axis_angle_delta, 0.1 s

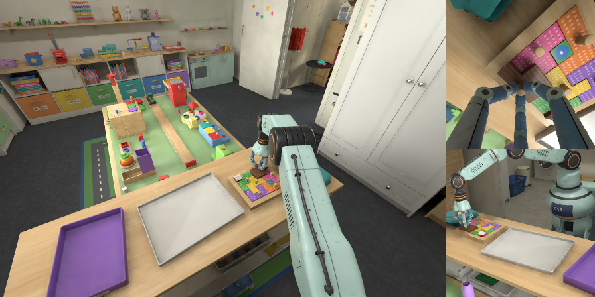R 547 -374 61, -1 2 -100, -29 96 2, 10, tips 0 -13 146, 12 6 146, -11 6 146. Base. Camera 44 164 750, 66 -42 -63, -54 -84 0

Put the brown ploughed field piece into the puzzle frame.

position: 0.0 0.0 -0.6; rotation: -0.26 -0.79 -0.56 0.1; gripper: 0.0; thumb: 0.0 0.7 -0.3; index: -1.1 -0.6 -0.6; middle: 1.1 -0.6 -0.6
base: 0.0 0.0 0.0
